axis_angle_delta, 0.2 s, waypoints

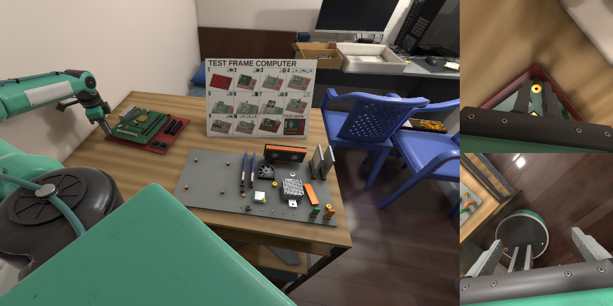R 441 -235 284, 0 0 -100, 0 -100 0, 110. L 271 834 43, 0 0 -100, 46 89 0, 18. Base. Head 40 47. Camera 114 53 575, 52 44 -73, 64 -77 0

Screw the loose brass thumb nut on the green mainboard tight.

right position: 0.0 0.0 0.0; rotation: 0.65 -0.75 0.11 0.1
left position: 0.0 0.0 0.0; rotation: -0.08 0.07 -0.99 0.8; gripper: 0.9
base: 0.0 0.0 0.0
